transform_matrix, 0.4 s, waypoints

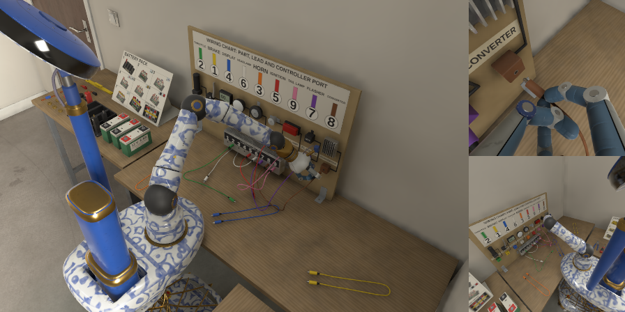R 612 -288 176, 44 -57 -70, -90 -30 -32, 14, tips 0 29 102, 8 0 133, -9 0 134. Base. Camera -415 -755 1236, 56 50 -66, 67 -74 1
matrix: 0.028 -0.899 0.438 0.612 -0.766 -0.301 -0.568 -0.288 0.642 -0.319 -0.697 0.176; gripper: 0.014; thumb: 0.000 0.029 0.102; index: 0.008 0.000 0.133; middle: -0.009 0.000 0.134
base: 0.000 0.000 0.000

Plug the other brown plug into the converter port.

matrix: 0.028 -0.893 0.449 0.615 -0.771 -0.305 -0.559 -0.289 0.636 -0.330 -0.697 0.175; gripper: 0.000; index: -0.004 -0.002 0.124; middle: 0.004 0.000 0.126
